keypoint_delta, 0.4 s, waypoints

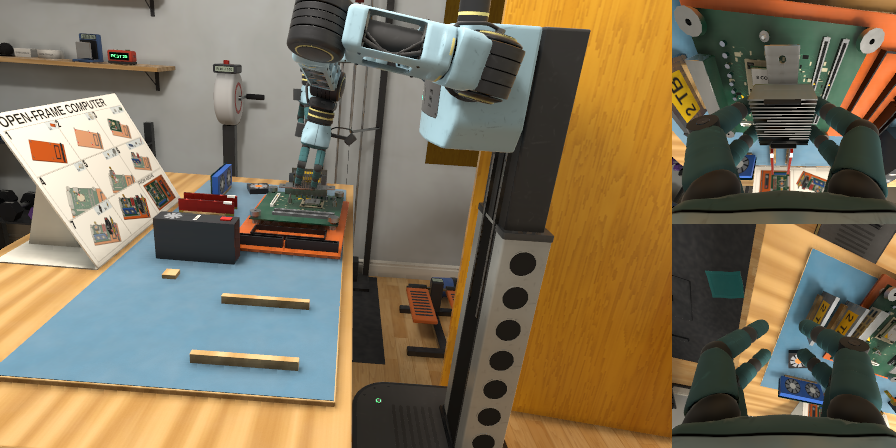R -61 228 1356, 0 100 -1, 31 -1 -95, 30, tips 19 -23 131, 19 23 131, -19 23 131, -19 -23 131. L -51 287 1070, -17 99 -1, 0 -1 -100, 51, tips 19 32 130, 19 -35 131, -19 -34 131, -19 33 131. Base. Camera 396, 2 35 94, 100 -6 0

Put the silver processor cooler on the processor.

R500500500t500500500i500500499m500500500r500500500 L515516526496501520505500490t500471490i500548478m500546479r500454479 B500500500
